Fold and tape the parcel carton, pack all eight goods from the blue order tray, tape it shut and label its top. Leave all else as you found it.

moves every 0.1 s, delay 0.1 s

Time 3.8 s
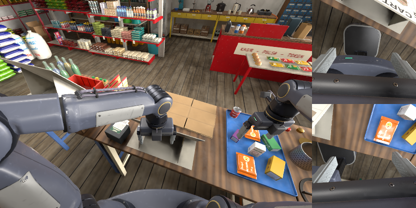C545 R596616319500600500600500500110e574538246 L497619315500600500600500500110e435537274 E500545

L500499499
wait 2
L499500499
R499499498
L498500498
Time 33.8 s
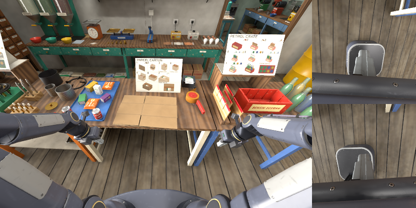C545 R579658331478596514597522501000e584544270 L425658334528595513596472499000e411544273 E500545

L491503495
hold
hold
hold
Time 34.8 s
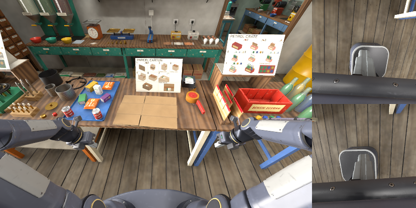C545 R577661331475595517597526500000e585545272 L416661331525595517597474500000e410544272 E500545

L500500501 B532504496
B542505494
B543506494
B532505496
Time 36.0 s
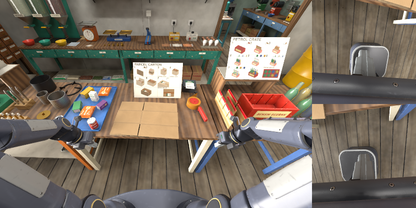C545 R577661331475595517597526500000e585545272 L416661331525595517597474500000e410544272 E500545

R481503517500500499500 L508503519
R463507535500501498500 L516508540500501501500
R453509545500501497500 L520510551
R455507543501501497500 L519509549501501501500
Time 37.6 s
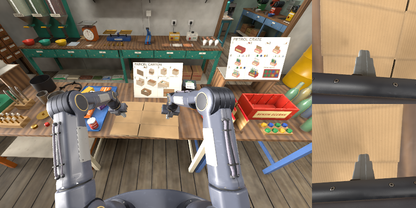C545 R516679393490598519599511496000e543571322 L441681398522596518598479495000e425577322 E500545

R502515509 L500513507501500501500
R501505502
hold
hold
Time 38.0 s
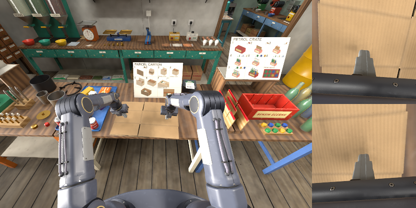C545 R517685396493598520600508495000e540578326 L441686401521596518598479495000e426584326 E500545

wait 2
R501499500
R502499500
hold
R501499499
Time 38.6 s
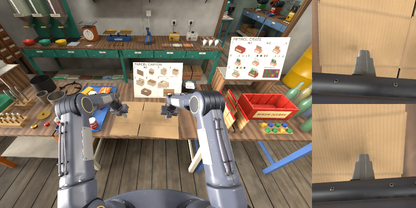C545 R517685397493598521600508495000e540578326 L441686401521596518598479495000e426584326 E500545

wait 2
R500500499 L501500499
R500503499 L501503499
R500505498 L500505498
R501505498 L500505498
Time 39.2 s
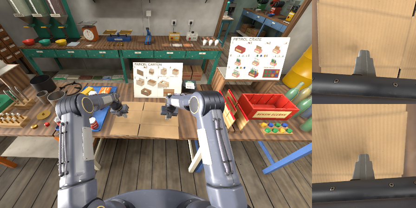C545 R517686397493598521600508495000e540579326 L441687401521596518598479495000e426584326 E500545

R501504498 L500504499
R501505499 L500504499
R500505499 L500505499
R500505499 L500505498
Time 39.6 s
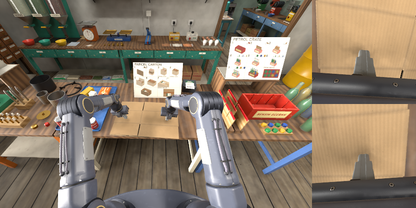C545 R517688396493598520600508495000e540580327 L441689401521596518598479495000e426585327 E500545

R500505498499501500500 L500505498
R501505498 L500505498
R500505499500500500500 L501505499
R500499499500500500500 L500499499
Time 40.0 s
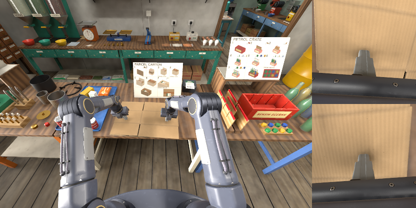C545 R517691396493598520599508494000e539582328 L441692400521596518598479495000e426587327 E500545

hold
hold
L501499499
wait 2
R501501499502500501500 L501501500501501500500
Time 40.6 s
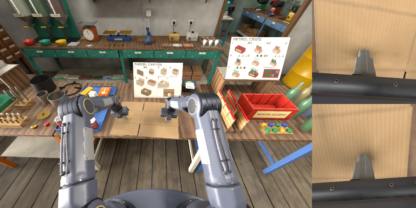C545 R517690396493598519599508494000e539582328 L441691400521596518598480495000e426587327 E500545

R501502500 L502502501502501499500
R501502500502500500500
R501502498 L501502499
R501502492498500500500 L501502493498501500500
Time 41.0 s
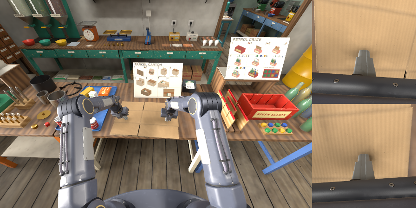C545 R517691397493597522599509494000e539581328 L441692401522596520598479494000e425587328 E500545

R501502484496499501500 L501502484496501500500
R501502474 L501502473
R501502467 L501502465
R501502464499498499500 L501502459499498500500
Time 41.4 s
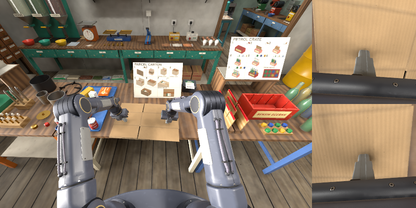C545 R517691389491598519599510495000e540578326 L441692394522596517598479494000e424584326 E500545

R501502464499497499500 L501502456499497500500
R501502465499497500500 L501502456499497500500
R501502468499497500500 L501502459499497500500
R500502473 L501502466
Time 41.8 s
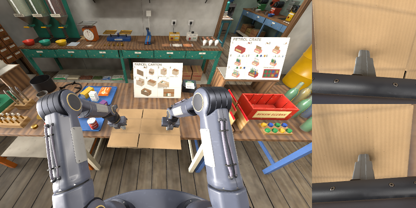C545 R517691377491598519600509498000e540571322 L441692379521596517598479497000e421574320 E500545

R500502477500498500500 L501502472499499500500
R500502484 L501502481
R500502489 L501502488
R501502494 L501502494
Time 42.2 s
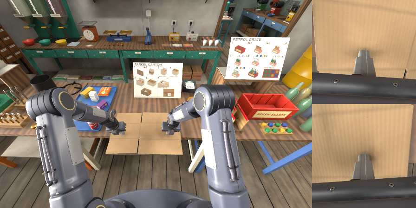C545 R517691368491598519600509501000e540567319 L441692368521596518598479500000e420569316 E500545

R501500497 L501499496
R501488497 L501488497
R504476497499500500500 L498477497
R520479491498500499500 L482479491499500499500
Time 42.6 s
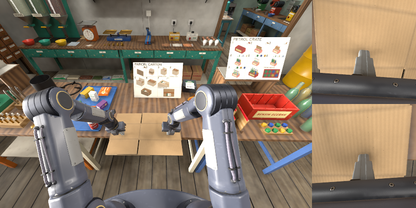C545 R517688366491598518600509501000e540565317 L441689367521596517598479499000e420568314 E500545

R538490484496500497500 L463489484497501498500
R548498481495500496500 L454497481495501498500
R548498481495500496500 L454498481495501498500
R548498480495500496500 L455497480495501498500
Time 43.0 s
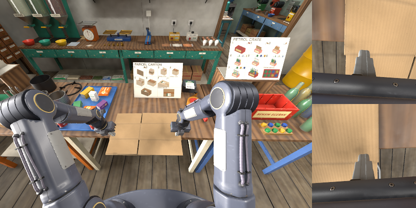C545 R533684361495599513600505500000e549560313 L426685361523596512597476500000e411565307 E500545

R545498481496500496500 L457497481496501498500
R529498487497500497500 L473498488
L490500495499500499500
hold
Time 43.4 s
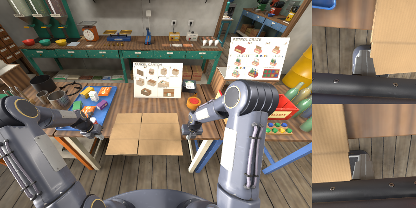C545 R548683355499600507600500500000e557557310 L411684355526596508597474500000e402566302 E500545

hold
L501499499
hold
L501499499
L502499499
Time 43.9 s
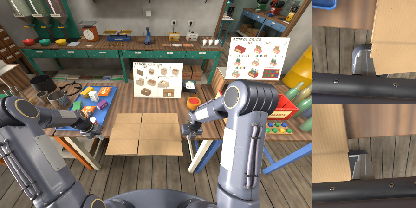C545 R548683355500600507600500500000e557557310 L411684355526596507596473500000e402566302 E500545

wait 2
L500499499
hold
R500510499 L500514499
R500528498 L500540498
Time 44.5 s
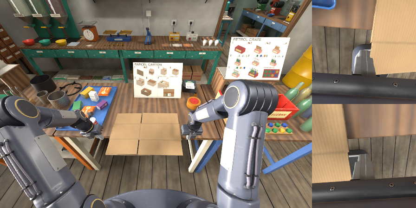C545 R548683355500600507600500500000e557557310 L411684355526596507596473500000e402566302 E500545

R500531498 L500546498
R500517499 L499525499
R496503499 L504504499
R490499498 L511498498
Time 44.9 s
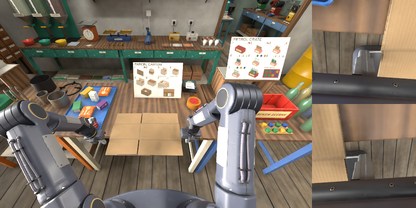C545 R548693354500600507600500500000e555564316 L411698354527596507596473500000e399576307 E500545

R485499499 L516498499
R485500499 L516498500
R487499499 L514499499
R490497499 L511499499
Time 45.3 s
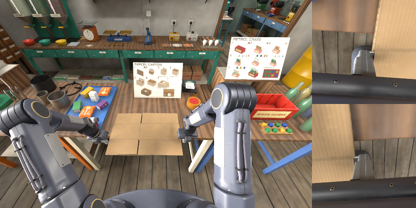C545 R542693354500600507600500500000e551564317 L417698354526596507596473500000e402575309 E500545

R491494499 L510499499
R488490500 L512499499
R487487500 L513498499
R486485500 L514498499
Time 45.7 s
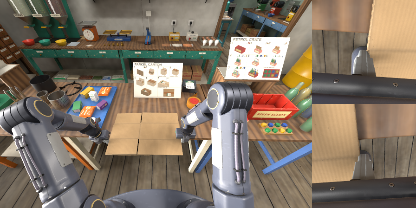C545 R540691354502600507600498499000e548562316 L418698354525597508597475500000e403574309 E500545

R487482499 L513499499
R487478499 L511499499500501496500
R487473499 L509499499499501494500
R486468500 L507500499499500492500
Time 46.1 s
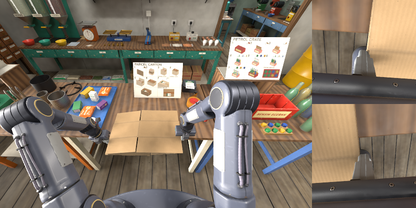C545 R539684354502600507600498499000e548558311 L418698354525597508597475500000e403574309 E500545

R483464500 L506500499500500490500
R478461499 L504499499500500488500
R471457499 L503500499500500487500
R465457499 L503500499500500486500
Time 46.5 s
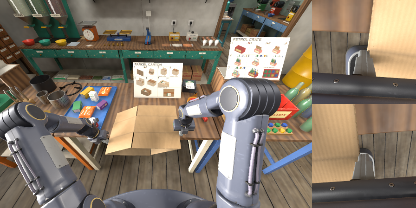C545 R534669354501600507600499500000e549550302 L418698354536593507593464500000e396578307 E500545

R458459499 L504499499500500485500
R451464500 L503499499500500484500
R446469499 L504499499500500484500
R445477499 L504499500500500485500
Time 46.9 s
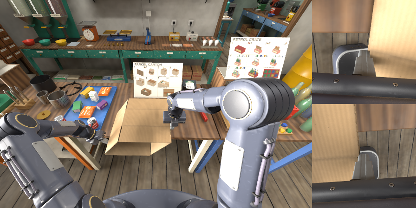C545 R517652354500600507600500500000e544545295 L419698354554584507584445500000e388586303 E500545

R446485499 L504499500501500487500
R447492499 L504499499501500488500
R455497498 L503498499500500491500
R466501498 L503498499500500495500
